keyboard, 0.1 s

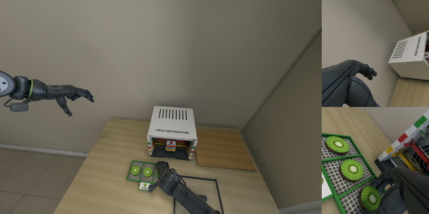R -3 699 231, 0 100 0, -26 0 97, 42, tips 12 12 104, 21 66 105, 6 67 105, -8 35 51, -18 34 46. L -311 296 335, 15 98 15, -68 21 -70, 77, tips 13 6 104, 20 -84 105, 5 -84 105, -8 -33 55, -18 -33 50. Base. Camera 718, 0 67 75, 100 0 0

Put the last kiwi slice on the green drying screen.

R> x15
